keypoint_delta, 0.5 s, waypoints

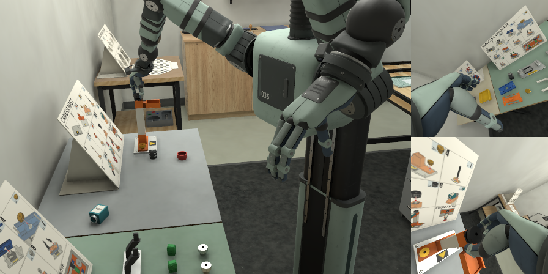R -271 493 1470, 1 100 -1, -56 1 83, 27, tips 12 12 104, 12 67 105, 5 37 62, -8 34 55. L 125 269 502, 0 100 0, 87 0 49, 81, tips 13 10 103, 18 -89 104, 3 -89 105, -11 -90 102. Base. Camera 710, -1 42 91, 100 3 0

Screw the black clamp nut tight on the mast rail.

R500500500524501541475500460t500500500i500499500m500500500r500500500 L500500501500499500500499500 B500500500
